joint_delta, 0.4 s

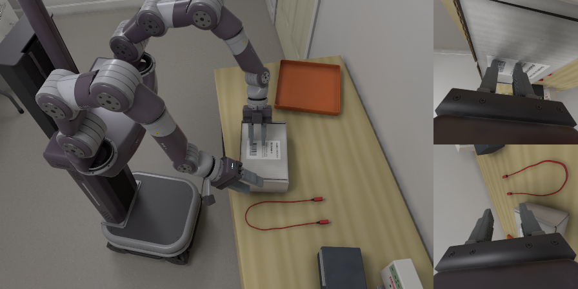R joints 1 5 51 105 -13 -34 -85, 521 -174 186, 79 10 -61, -60 -8 -80, 50. L joints -3 46 16 91 -115 -36 43, 507 47 91, 11 -54 -83, 99 14 4, 30. Torso joints 726. Base. Camera 566 -664 1115, -16 54 -83, 98 21 -5

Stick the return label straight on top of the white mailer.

R500497500502499500501500 L506459495535488503524499 B500500500
